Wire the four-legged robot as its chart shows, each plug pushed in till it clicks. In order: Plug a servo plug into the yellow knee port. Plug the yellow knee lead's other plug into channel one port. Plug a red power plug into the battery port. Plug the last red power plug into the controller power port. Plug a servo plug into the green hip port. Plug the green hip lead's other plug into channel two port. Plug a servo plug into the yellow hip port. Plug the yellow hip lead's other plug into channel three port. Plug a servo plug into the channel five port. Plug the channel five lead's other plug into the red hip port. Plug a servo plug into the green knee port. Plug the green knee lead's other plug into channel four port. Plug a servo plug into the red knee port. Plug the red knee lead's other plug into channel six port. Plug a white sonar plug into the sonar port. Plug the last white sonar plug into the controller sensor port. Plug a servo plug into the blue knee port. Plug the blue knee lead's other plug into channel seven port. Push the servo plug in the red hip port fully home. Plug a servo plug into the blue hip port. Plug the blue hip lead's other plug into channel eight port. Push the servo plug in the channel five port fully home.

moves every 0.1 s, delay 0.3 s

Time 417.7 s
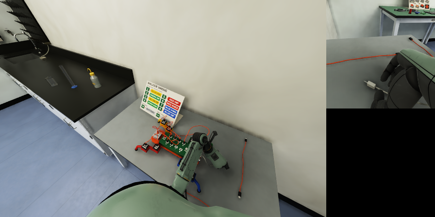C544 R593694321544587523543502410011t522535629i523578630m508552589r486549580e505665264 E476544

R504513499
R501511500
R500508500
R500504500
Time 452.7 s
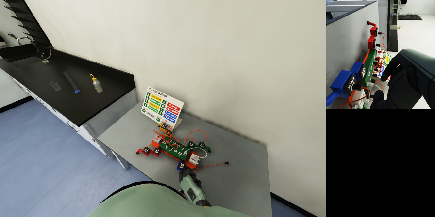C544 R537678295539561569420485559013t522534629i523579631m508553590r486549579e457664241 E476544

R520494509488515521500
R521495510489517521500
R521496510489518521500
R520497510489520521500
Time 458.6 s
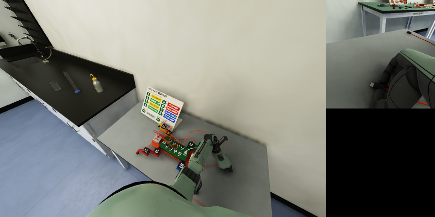C544 R614718323549587510516503401008t522537629i524575631m508553590r486549579e524653283 E476544

Rt500502500i500495500
Rt500499500i500499500
Rt500503498i500497498m500500499r500500499
Rt501507496i502494496m500499496r500500496
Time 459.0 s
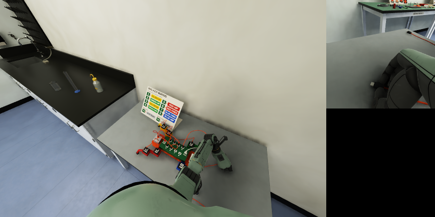C544 R614718323549587510516503401002t522540629i524570631m508553590r486549579e524653282 E476544

R499499500t501509495i502492495
R497491500t501507497m500500496r500500496
R495481499500499500500t500505499i500494498m500500496r500500497
R492473497499494505500t500502500i500496499m500500496r500500497
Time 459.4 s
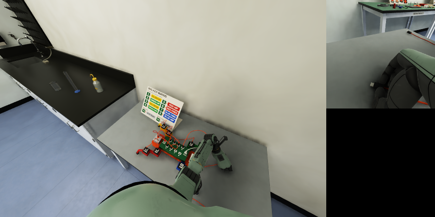C544 R614718323549587510516503401001t522541628i525569630m508552588r486549578e524653282 E476544

R490467497498489510500t500503500m500500496r500501497
R489466497497486513500t501504499i501495498m500500496r500501497
R489467498497482515500t501505498i501495497m500500496r500501497
R489468498497478516500t501506497i501494496m500500497r500501497
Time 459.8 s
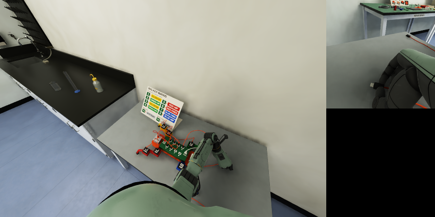C544 R612711323545588512520503402000t522541628i524568631m508552583r486549573e521656279 E476544

R490468498498475515500t501507497i501493496m500501498
R490470498500472513500m500501498r500501498
R490473498501471510500m500502498r500501499
R490474498501470507500t501507497
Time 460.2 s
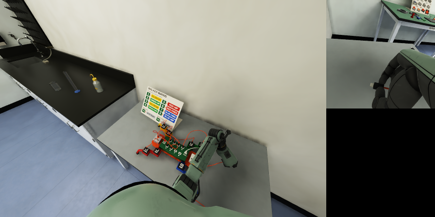C544 R606696322521596517545506411000t522541628i525568631m508552578r486550569e520658275 E476544

R491475500501469504500
R492476501501468503500
R491476502501468502500
R490477503501469501500
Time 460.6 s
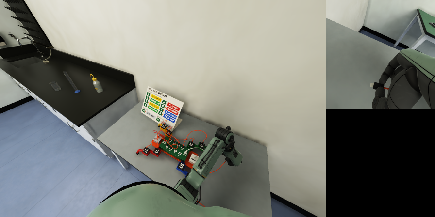C544 R600683322497598522577516438001t522541628i524568630m508554576r486551568e520660270 E476544

R488480504501469500500
R486481506502468499500
R485483507502469499500
R484485508502469498500
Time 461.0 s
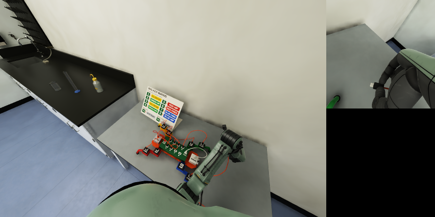C544 R596673322485597518596519482001t522541628i524568630m508554575r486552568e520661267 E476544

R482487510503469498500
R480489511503469498500
R479491512503469497500
R478493513504469497500
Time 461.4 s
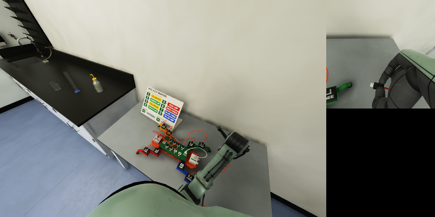C544 R589665325480597511594516530001t522541628i524568630m508554575r486552568e521661265 E476544

R477495514504469496500
R475496514504469495500
R474497514504469495500
R473497515504470494500
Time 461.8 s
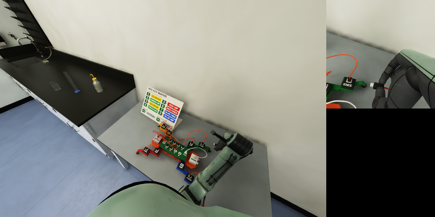C544 R580661330481598506570509571001t522541628i524568630m508554575r486552568e522661264 E476544

R472497515504470493500
R471496514505470492500
R470496513506471490500
R469496513507472489500
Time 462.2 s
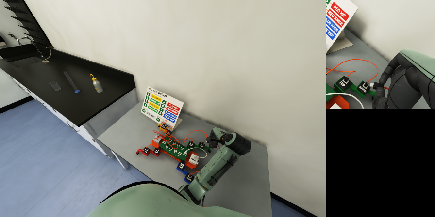C544 R569659337489599504530500595001t522541628i524568630m508554575r486552568e521661265 E476544

R468497512507472489500
R467498510509473488500
R466500507513476486500
R465503504516479485500
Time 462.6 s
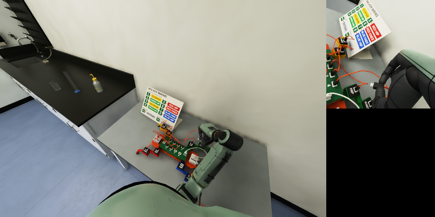C544 R556657343503599510485490598001t522541628i524568630m508554575r486552568e518662266 E476544

R464507500517480484500
R465511497517481483500
R469516494517484482500
R473520491517485483500
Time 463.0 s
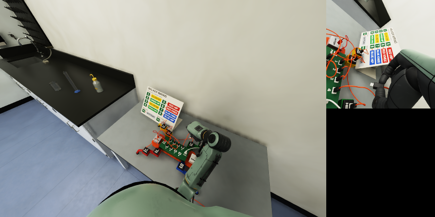C544 R542657347518593531447482583001t522541628i524568630m508554575r486552568e509665260 E476544

R477523489516487484500
R481524488515489485500
R482527489514490486500t501506498
R483532489513492487500t501505499i501494497
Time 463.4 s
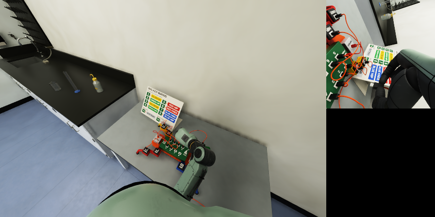C544 R529662346529575559423482561001t522541628i524568630m508554575r486552568e492669243 E476544

R486536490510494489500t501504499i501495497
R492535494506497493500i501494497
R497529498t501502499i501497498
R499517500t501503499i501496498m500499501
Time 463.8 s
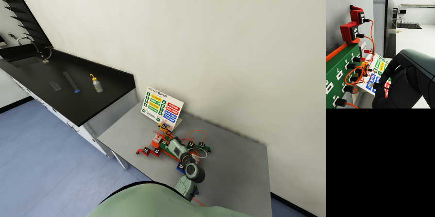C544 R521674342533553578412489545001t522541628i524568630m508554575r486552568e476667225 E476544

hold
Rt500503499i500497498r500500501
Rm500500501
hold
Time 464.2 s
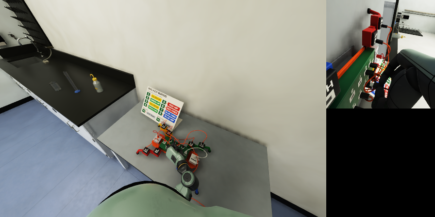C544 R518685341534547581410492543002t523540628i525568630m508554576r486552568e471666220 E476544

hold
R500507501499501498500
R500513501499503496500
R500511500500502497500
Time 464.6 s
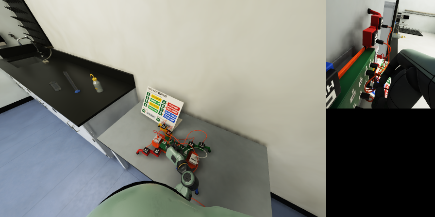C544 R518685341534547581410492543001t523540629i524568630m508554577r486552568e471666220 E476544

R500507500t500504499i501496498
R500506500t500503499
R500505500
R500503500
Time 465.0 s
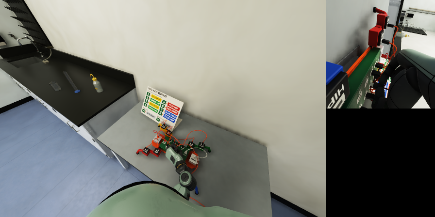C544 R519689341538546580411496545001t523540628i524568630m508554577r486552568e471665218 E476544

R500503500
R500503500t501504498i501495497
R500503500t501505498i501494497m500500499r500500499
Rt501506498
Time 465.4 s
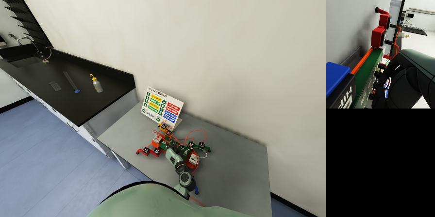C544 R519691341538546580411496545001t523540629i525568630m508554577r486552568e471665218 E476544

Rt501507498i501493497
Ri501492496
Rt501507497
R501502501t501509496i502490495
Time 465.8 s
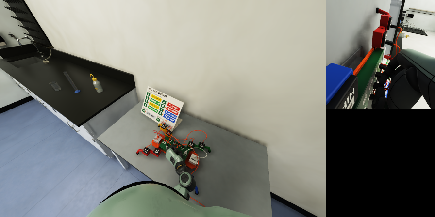C544 R519692341538546580411496545001t523541628i525568630m508554576r486552568e471665218 E476544

R501503501t502513494i503487492
R501505501t502514494i503486492
hold
Ri500485491
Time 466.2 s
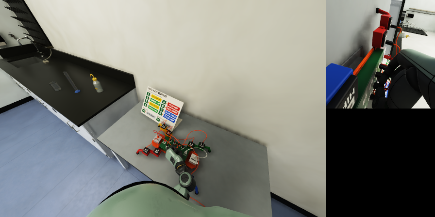C544 R519692341538546580411496545001t523541628i524568630m508554576r486552568e471665218 E476544

R501504500
hold
R503504499499500499500i493485490
R503505498t505512494
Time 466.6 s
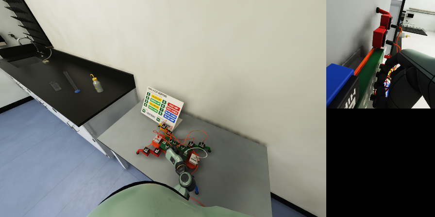C544 R519692341538546580411496545000t522543628i530568631m508554576r486552568e471665218 E476544

hold
Rt507511495i501487492
Rt505514493i502486491
hold
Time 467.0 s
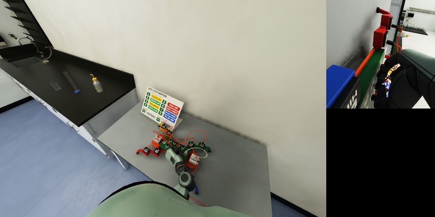C544 R519693341538547580411496545000t520542628i527568631m508554576r486552568e471665218 E476544

hold
R500501501
hold
R500500501t503511495i502489494
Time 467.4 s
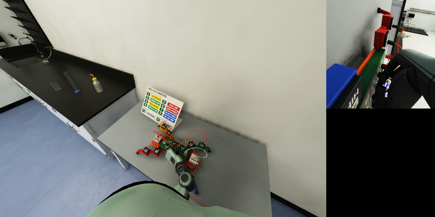C544 R519693341538547580411496545000t523541629i524568631m508554576r486552568e471665218 E476544

R500499501t503510495i502490494
R500498501t502509496i501491495
R500498501t501508496i501492495
R500498501t500507497i501494497
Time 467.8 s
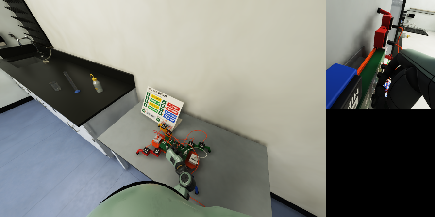C544 R519693341538547580411497545000t523541629i525568631m508554576r486552568e471665218 E476544

Rt500504498i501496498m500501499
Rt499503498i500498499m500501500
Rm500500502r500500501
Rr500499502
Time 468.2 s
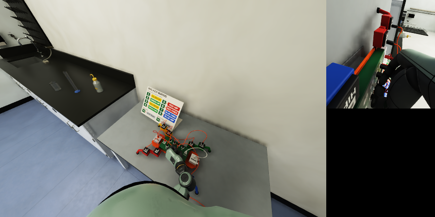C544 R519692341538547580411497545001t525541629i525567630m508554576r486552568e471665218 E476544

Rm500499502
R500500500
R500498499502501499500
R499494498504502498500
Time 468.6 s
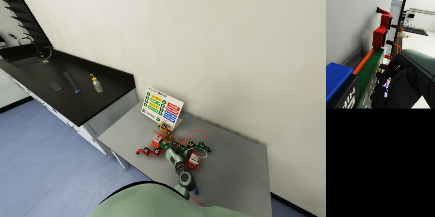C544 R519692341538546580411497545001t524540629i525567630m508554577r486551568e471665218 E476544

R498492497504502497500
R498491497504502497500
R500494498503501498500
R500498499
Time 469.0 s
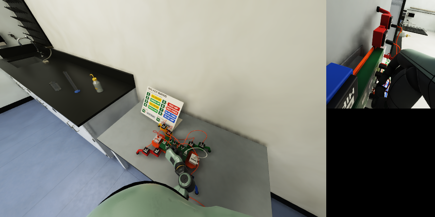C544 R519691341540544581411497546001t524541629i525568630m508553578r486551569e470665216 E476544

R500500500501500500500
hold
hold
hold
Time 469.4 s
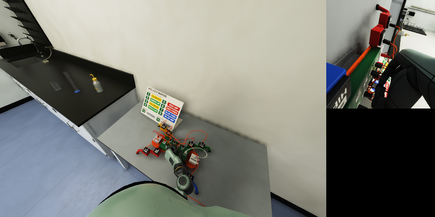C544 R518688340542539582412497547001t524541629i525568631m508553578r486551569e468664214 E476544

R502500500500501500500 B500500501
R503500500 B500500504
R503500499 B500500508
R504500499500501500500 B500500512
R506500499500502500500 B500500516
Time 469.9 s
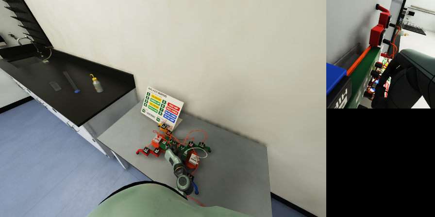C544 R519688340543539582412497548001t524541629i525568631m508553578r486551569e468664214 E476544

R508500499500502500500 B500500518
R510500498500502500500 B500500520
R512500498500503500500 B500500521
R513500497500504500500 B500500521
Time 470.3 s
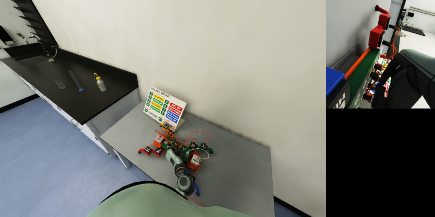C544 R521688340544539581413497549001t524541629i525568631m508553578r486551569e468664215 E476544

R515500497500504500500 B500500521
R515500496500504500500 B500500520
R515500496499504499500 B500500518
R514500496499504499500 B500500516
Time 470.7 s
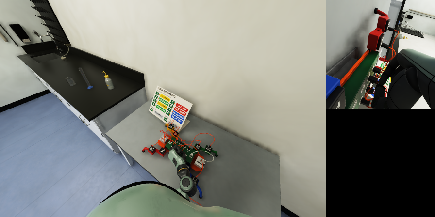C544 R526688338548539579415497553001t524541629i525568631m508553578r486551569e467664216 E476544

R513500496500504500500 B500500513
R511500497500503500500 B500500510
R509500497500503500500 B500500506
R507500498
